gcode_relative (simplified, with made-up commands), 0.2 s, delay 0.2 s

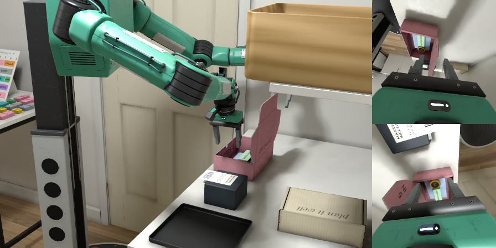R 523 -24 149, 10 14 -99, -93 37 -5, 70. L 717 249 217, -20 -54 -82, 94 -33 -1, 50. Base. Camera 546 -1505 749, -11 93 -34, 99 12 1

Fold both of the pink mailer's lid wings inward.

T1 G91 G1 X3.8 Y-20.4 Z8.1 A6.3 B-4.1 C-0.7 S49.6
T2 G91 G1 X-0.1 Y-0.4 Z0.1
